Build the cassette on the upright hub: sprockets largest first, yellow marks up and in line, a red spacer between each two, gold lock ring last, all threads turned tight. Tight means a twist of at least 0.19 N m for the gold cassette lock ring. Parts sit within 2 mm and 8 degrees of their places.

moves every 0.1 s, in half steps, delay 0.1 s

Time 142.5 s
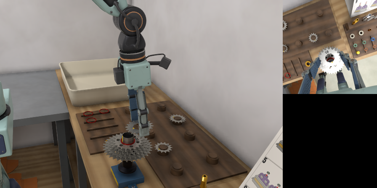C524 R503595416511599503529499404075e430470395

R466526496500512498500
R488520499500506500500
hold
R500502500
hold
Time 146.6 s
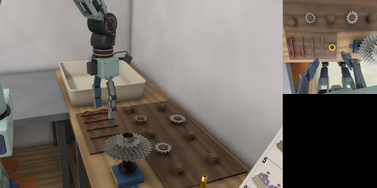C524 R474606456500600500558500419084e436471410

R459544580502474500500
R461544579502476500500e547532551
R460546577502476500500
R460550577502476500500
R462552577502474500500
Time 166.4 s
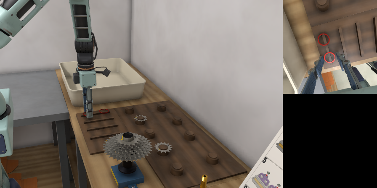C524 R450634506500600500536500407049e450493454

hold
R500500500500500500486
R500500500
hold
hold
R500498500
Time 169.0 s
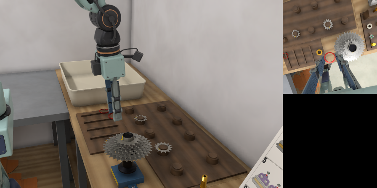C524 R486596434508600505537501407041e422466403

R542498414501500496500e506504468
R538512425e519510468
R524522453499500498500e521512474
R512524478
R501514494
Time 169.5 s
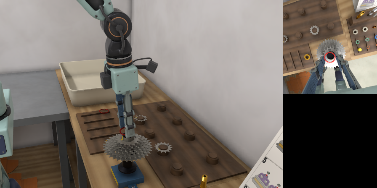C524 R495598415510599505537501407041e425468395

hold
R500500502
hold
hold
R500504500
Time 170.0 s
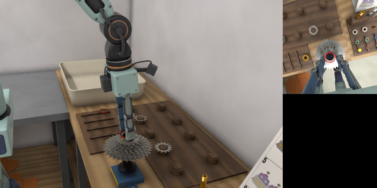C524 R495599415511599505537500407041e426469394

R500506500
R500506500
hold
R502500500
R504500501
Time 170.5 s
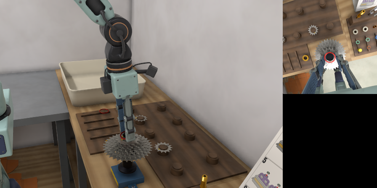C524 R495600415511599505537501407041e427469394

R504504501500500502500
R502506500499500504500
R501508502498500510500
R501508502495500513500
R502508500495500511500
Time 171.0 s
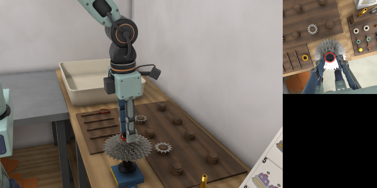C524 R496602415505600503536501407041e430470393

R500506500496500507500
R500502500497500503500
R500500500
hold
hold
R500500500501500502529
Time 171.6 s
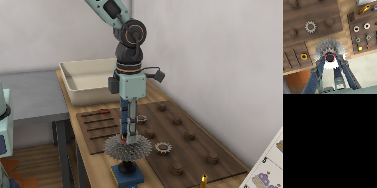C524 R496603415500600500537500407041e435472393

hold
R500500500500500500500
hold
hold
hold
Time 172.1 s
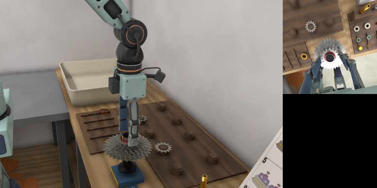C524 R496603415500600501537501407070e435473392

R500494500
R500484500
R510474511
R530468530
R549480550500498500500
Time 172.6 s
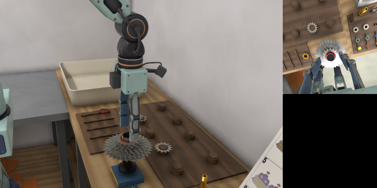C524 R497599417500600501536501407070e434472393

R564506564500496500500
R569528569500496500500
R567542569500496500500
R562552563500496498500
R558564558e575558521
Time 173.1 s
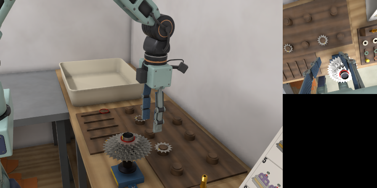C524 R514604434499600500540501408070e451481397

R548576547500498498500
R538588538500496498500
R525582525
R514562512501498496500
R503536503
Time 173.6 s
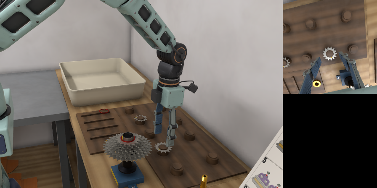C524 R524623444498600500542501409070e469498404

R500512500
hold
hold
hold
R500510500
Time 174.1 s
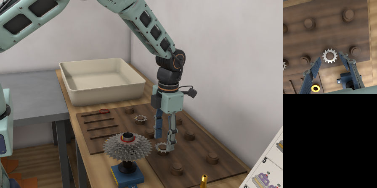C524 R525628445500600500542500409070e471500405

R500520498
R500522498
R500516500
R500510502
hold
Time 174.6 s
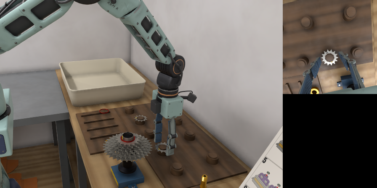C524 R525632444500600500542500409070e472502406

R500500500
hold
R500500500500500500484
R500500500
hold
hold
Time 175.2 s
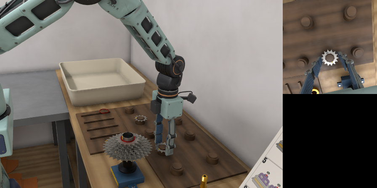C524 R525632445500600500542500409059e472502406

R500498500
R500488500500500500493
R499472498500502500504
R494446492500506498500
R485420486501510496500e454444478
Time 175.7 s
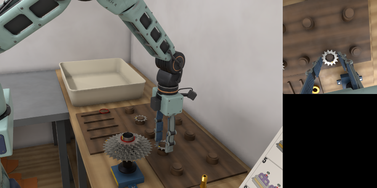C524 R525628444500600500541500409059e471500405

R472410472503512495500
R459412459503512495500
R447420449503512497500
R438430443501512496500
R432444435501514496500
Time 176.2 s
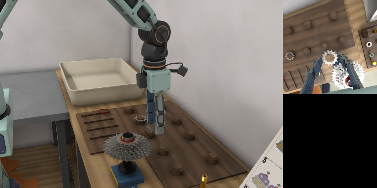C524 R514604434507600503531500405059e452481399

R429456430501514496500
R427476428500512498500
R434498436500510498500
R455516456500508498500
R480522481500506500500
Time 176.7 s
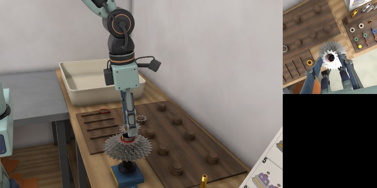C524 R496597416512599503520500402059e426468398

R496518493
hold
hold
hold
R502504500
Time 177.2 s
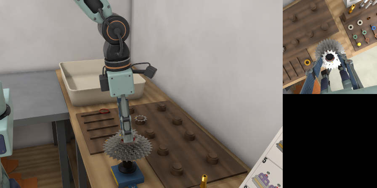C524 R494600415512599502518500402059e426468397

R504508501500500498500
R504506501
R502502500
R504500501
R506500501
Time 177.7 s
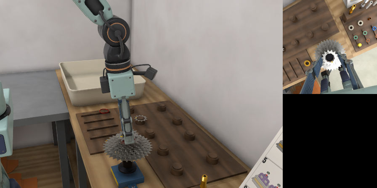C524 R495601415513599503518500402059e427468397

R506502501499500504500
R504504501498500508500
R502506500498500510500e522512487
R502506500498500510500
R500506500498500510500
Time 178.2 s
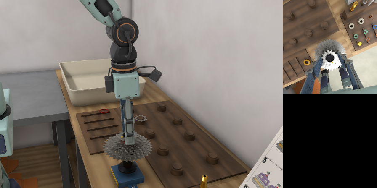C524 R496602415506600501518500402059e431470395

R500504500500500508500
hold
R500500500500500502500
R498500500
hold
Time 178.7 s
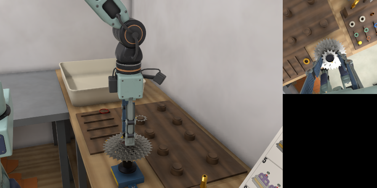C524 R496603415501600500518500402059e435472394

hold
hold
R500500500500500500510
R500500500500500500509
hold
hold
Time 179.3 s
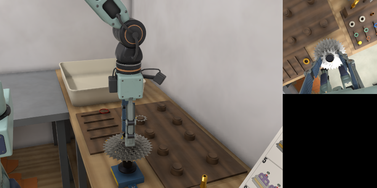C524 R496603415501600500518500402068e435472394

R500494500
R500482500
R494472515
R487468544500498500500
R477478575500496500500
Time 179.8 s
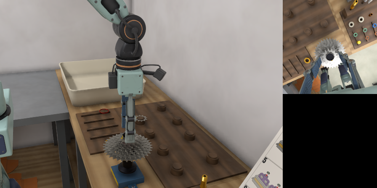C524 R496600415501600500518500402068e432470395

R473496592500494500500
R470510602500494500500
R471518606500494500500
R470524602500494500500
R470526604502494500500e540516531
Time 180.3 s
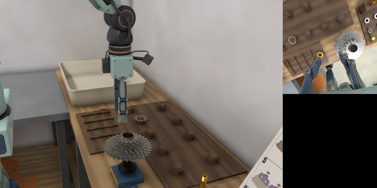C524 R488599441501600500522499403068e432470405

R470528602502494500500e543520534
R471530600502494500500
R471532600502494500500
R470534602502494500500
R473534600502496500500
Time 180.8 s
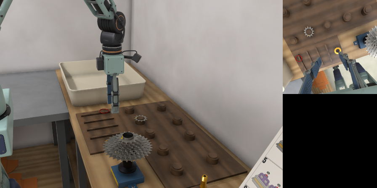C524 R479607469500600500528499404068e444475417

R471536600502496500500
R472538596502494499500e529540565
R472542594502494499500
R473546592502494500500
R473552592502494500500
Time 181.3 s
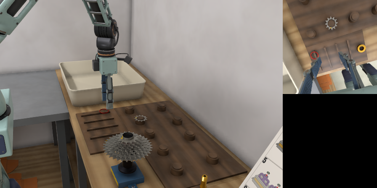C524 R471618497500600500533500405068e453486436

R479550575502496499500
R486542548502496499500
R495526521
R500512506
hold
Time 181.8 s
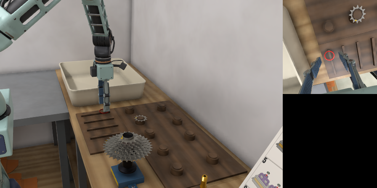C524 R466630513500600500536500407068e456497452

hold
hold
R498508500500500500481
R498518500
R498522500
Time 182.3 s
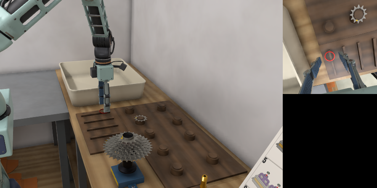C524 R466630513500600500536500407068e456498452

R500518500
hold
hold
hold
hold
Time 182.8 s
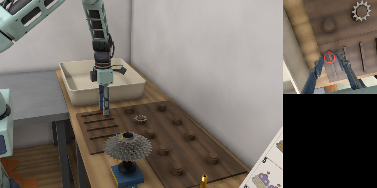C524 R466634513500600500536500407049e456500454

R500500500500500500486
hold
hold
hold
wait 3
R500500500500500500492
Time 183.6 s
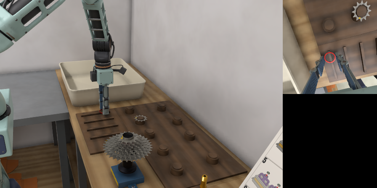C524 R466634513500600500536500407041e456500454

R500496500
R500486500
R504470483e498480475
R511456455500500498500e495462453
R519450433
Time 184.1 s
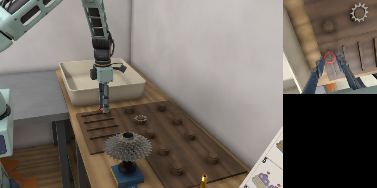C524 R466631512500600500537500407041e456497451

R522450421500500498500
R525454416500500498500
R526454414499500498500
R524456411499500498500
R524458411
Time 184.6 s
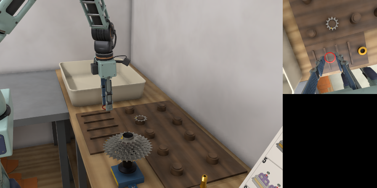C524 R472619493503600502537501407041e450483432

R525460409500500498500e468466430
R527462410e465470433
R527464410499500498500e459472442
R525464409499500498500
R525466409500500498500
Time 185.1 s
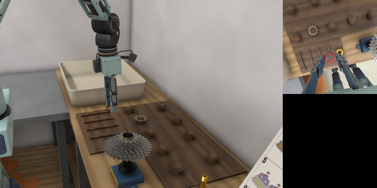C524 R480606466506600503537500407041e440473414

R527468410500500498500
R527470408499500498500
R526472405499500498500
R525476407500500498500
R528480406500500498500
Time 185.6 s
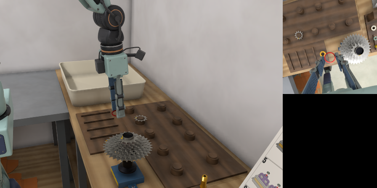C524 R487597440509600504537501407041e426467404

R528490406499500496500
R526504412e500504467
R520516431499500498500
R512524462
R503522486
